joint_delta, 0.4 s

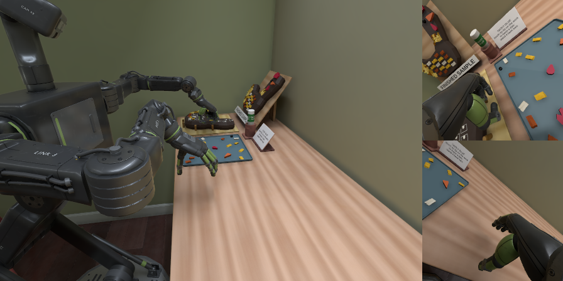R joints 88 10 -88 115 52 -94 91, 400 70 87, -1 0 -100, 98 20 -1, 88, tips 15 -5 124, 21 98 125, 4 98 126, -12 99 122, -28 99 105. L joints 87 102 -89 107 76 -60 25, 371 543 67, -11 -1 -99, -95 -28 11, 9, tips 18 -30 106, 18 -64 108, 6 -43 74, -10 -40 65, -22 -39 58. Torso joints 344. Base. Camera 538 -524 461, -13 90 -41, 99 13 -4

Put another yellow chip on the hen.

Rt500500500i500500500m500501499r500500500l500501500 L473357515564369455751501t500500500i500501500m500500500r500500500l500500501 B500500500
